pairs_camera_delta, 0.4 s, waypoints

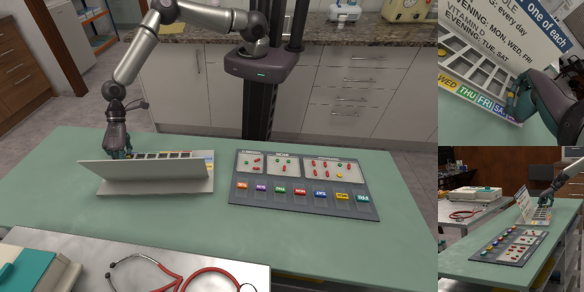R -329 45 816, 4 72 69, -1 69 -72, 4, tips 17 32 106, 18 59 108, 7 43 69, -10 41 62, -22 40 56. Base. Camera 1414, -4 -72 -69

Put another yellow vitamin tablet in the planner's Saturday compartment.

position x=+0 y=+0 z=+0 rotation rx=-0.3 ry=+0.0 rz=-0.3 grip=+8 thumb thumb_x=+0 thumb_y=-6 thumb_z=+1 index index_x=+0 index_y=+6 index_z=+0 middle middle_x=+0 middle_y=+0 middle_z=+1 ring ring_x=+0 ring_y=+0 ring_z=+0 little little_x=+0 little_y=+0 little_z=+0 | base forward=+0 left=+0 turn_left=+0.0
